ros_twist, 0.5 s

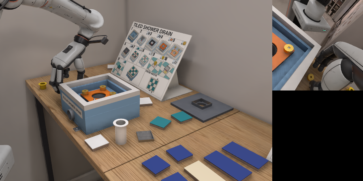R 502 -231 55, 0 -1 -100, -63 77 0, 40, tips 21 36 176, 34 97 178, 9 97 178, -14 57 93, -30 55 84. Base. Camera -486 -464 492, 91 -4 -41, -3 -100 1

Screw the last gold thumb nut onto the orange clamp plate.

twist: {linear: {x: 0.000, y: -0.003, z: -0.050}, angular: {x: 0.00, y: 0.00, z: 0.00}}
gripper: {position: 0.040}
thumb: {thumb_x: 0.000, thumb_y: 0.000, thumb_z: 0.000}
index: {index_x: 0.000, index_y: 0.000, index_z: 0.000}
middle: {middle_x: 0.000, middle_y: 0.000, middle_z: 0.000}
ring: {ring_x: 0.000, ring_y: 0.000, ring_z: 0.000}
little: {little_x: 0.000, little_y: 0.000, little_z: 0.000}
cmd_vel: {linear: {x: 0.000, y: 0.000}, angular: {z: 0.000}}
